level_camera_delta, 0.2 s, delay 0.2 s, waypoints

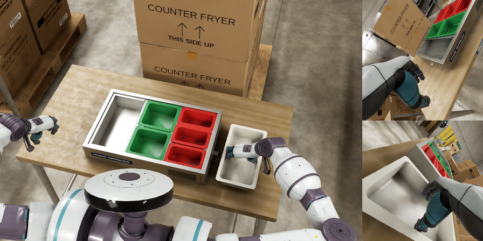R 257 1635 1065, 10 95 31, -95 -1 31, 88, tips 17 6 155, 31 119 154, 6 110 157. L -608 1453 1072, -23 95 20, -66 0 -76, 54, tips 21 -21 153, 30 -95 154, 6 -95 154. Base. Camera 1678, -1 78 62, 100 2 0

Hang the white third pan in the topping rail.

R500500500501499500531t498468492i500519494m500521499 L501500500500500500501t500500500i500500500m500500500 B500500500
